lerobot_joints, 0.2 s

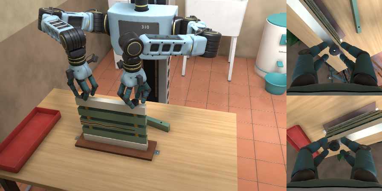R joints 113 24 -101 77 -70 94 163, 524 -103 263, 0 0 -100, 36 93 0, 30, tips 19 -23 131, 19 23 131, -19 23 131, -19 -23 131. L joints 102 24 -84 77 -81 102 -164, 523 98 264, 0 0 -100, -78 63 0, 30, tips 19 23 131, 19 -23 132, -19 -23 132, -19 23 132. Torso joints 631. Base. Camera 1229 346 839, -77 -23 -60, -26 96 -4
{"right_j1.pos": 112.9, "right_j2.pos": 24.4, "right_j3.pos": -100.6, "right_j4.pos": 77.4, "right_j5.pos": -69.6, "right_j6.pos": 93.9, "right_j7.pos": 163.0, "right_grip.pos": 27, "right_thumb_x.pos": 18.6, "right_thumb_y.pos": -23.3, "right_thumb_z.pos": 131.3, "right_index_x.pos": 18.6, "right_index_y.pos": 23.4, "right_index_z.pos": 131.2, "right_middle_x.pos": -18.6, "right_middle_y.pos": 23.1, "right_middle_z.pos": 130.8, "right_ring_x.pos": -18.6, "right_ring_y.pos": -23.3, "right_ring_z.pos": 131.5, "left_j1.pos": 102.0, "left_j2.pos": 24.4, "left_j3.pos": -84.4, "left_j4.pos": 77.4, "left_j5.pos": -81.3, "left_j6.pos": 102.4, "left_j7.pos": -164.3, "left_grip.pos": 27, "left_thumb_x.pos": 18.6, "left_thumb_y.pos": 23.1, "left_thumb_z.pos": 131.0, "left_index_x.pos": 18.6, "left_index_y.pos": -23.0, "left_index_z.pos": 131.6, "left_middle_x.pos": -18.6, "left_middle_y.pos": -23.0, "left_middle_z.pos": 131.6, "left_ring_x.pos": -18.6, "left_ring_y.pos": 23.1, "left_ring_z.pos": 131.5, "t1.pos": 631.0, "forward.pos": 0.0, "left.pos": 0.0, "turn_left.pos": 0.0}

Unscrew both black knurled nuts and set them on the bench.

{"right_j1.pos": 112.9, "right_j2.pos": 24.8, "right_j3.pos": -100.7, "right_j4.pos": 78.5, "right_j5.pos": -69.9, "right_j6.pos": 93.4, "right_j7.pos": 163.5, "right_grip.pos": 8, "right_thumb_x.pos": 18.6, "right_thumb_y.pos": -10.8, "right_thumb_z.pos": 131.3, "right_index_x.pos": 18.6, "right_index_y.pos": 11.4, "right_index_z.pos": 131.2, "right_middle_x.pos": -18.6, "right_middle_y.pos": 12.1, "right_middle_z.pos": 131.8, "right_ring_x.pos": -18.6, "right_ring_y.pos": -10.3, "right_ring_z.pos": 131.5, "left_j1.pos": 101.8, "left_j2.pos": 24.6, "left_j3.pos": -84.6, "left_j4.pos": 78.0, "left_j5.pos": -81.7, "left_j6.pos": 101.9, "left_j7.pos": -164.0, "left_grip.pos": 8, "left_thumb_x.pos": 18.6, "left_thumb_y.pos": 11.1, "left_thumb_z.pos": 131.0, "left_index_x.pos": 18.6, "left_index_y.pos": -11.0, "left_index_z.pos": 130.5, "left_middle_x.pos": -18.6, "left_middle_y.pos": -11.0, "left_middle_z.pos": 130.5, "left_ring_x.pos": -18.6, "left_ring_y.pos": 11.0, "left_ring_z.pos": 130.5, "t1.pos": 630.9, "forward.pos": -0.2, "left.pos": 0.0, "turn_left.pos": 0.0}
